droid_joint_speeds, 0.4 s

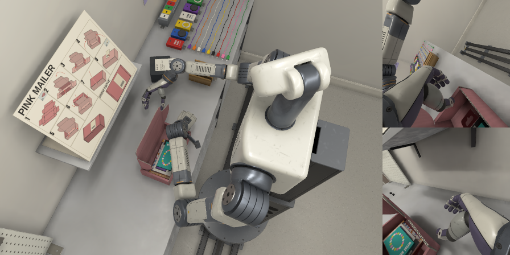R joints 13 29 -16 79 86 -55 -9, 535 -167 900, -19 74 -64, 97 25 0, 57, tips 15 11 124, 21 83 125, 4 82 125, -13 83 122, -27 86 109. L joints 24 8 -64 90 45 -57 -54, 367 -146 847, 23 -11 -97, 29 96 -4, 37, tips 15 -21 125, 21 -72 125, 4 -73 125, -12 -74 122, -27 -76 109. Torso joints 842. Base. Camera 164 412 2122, 13 -40 -91, -94 -33 1

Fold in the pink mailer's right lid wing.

[0.00, 0.00, 0.00, 0.00, 0.00, 0.00, 0.00, 0.41, 0.000, 0.000, 0.000, 0.000, 0.000, 0.000, 0.000, 0.000, 0.000, 0.000, 0.000, 0.000, 0.000, 0.000, 0.000, -0.01, -0.04, -0.02, -0.13, 0.00, 0.08, -0.06, 0.62, 0.000, 0.000, 0.000, 0.000, 0.000, 0.000, 0.000, 0.000, 0.000, 0.000, 0.000, 0.000, 0.000, 0.000, 0.000, 0.000, 0.000, 0.000, 0.000]
